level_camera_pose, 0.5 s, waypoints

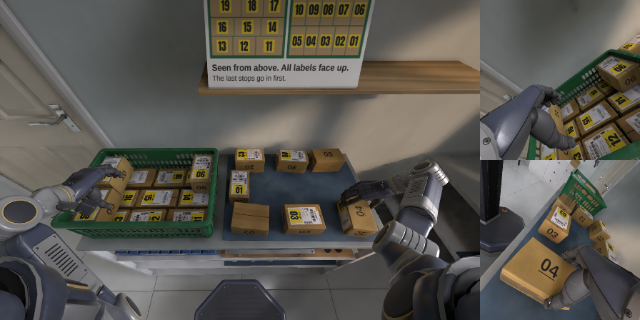R 472 663 321, -1 100 0, -99 -1 11, 88, tips 16 -3 125, 21 101 126, 4 98 125, -13 98 122, -27 93 108. L -384 470 278, 0 97 25, 1 25 -97, 79, tips 15 0 125, 21 -94 125, 4 -94 126, -13 -95 122, -28 -96 107. Base. Head 0 50. Camera 749, 0 77 64, 100 0 0
R618666330499600500401499511088t500500500i500500500m500500500r500500500l500500500 L404618319500597525501525403079t500500500i500500500m500500500r500500500l500500500 B500500500 E500500

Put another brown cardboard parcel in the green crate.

R618660330499600500401499511073t498532500i500486504m501484500r501494501l500502499 L409617323508598517504517401096t500509500i500493501m500491500r500492500l500493497
